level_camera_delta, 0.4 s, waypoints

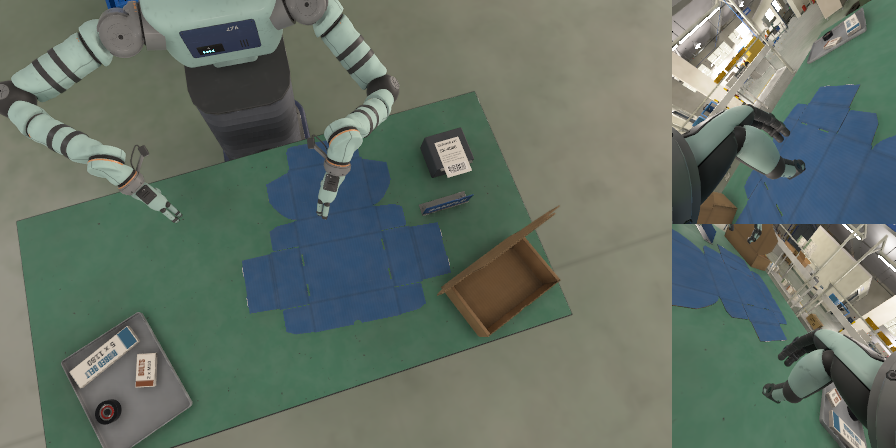R -436 1104 320, 14 99 -6, 70 -14 -70, 39, tips 13 15 104, 18 66 105, 3 66 105. L -27 1079 327, -8 99 -14, 21 15 97, 39, tips 13 -15 104, 18 -66 105, 4 -66 105. Base. Camera 1259, 0 97 25, 100 0 0

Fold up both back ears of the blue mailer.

R593513482494467492472t501522495i500484497m500492498 L591524508491524502473t501479495i500515497m500508498 B500500500
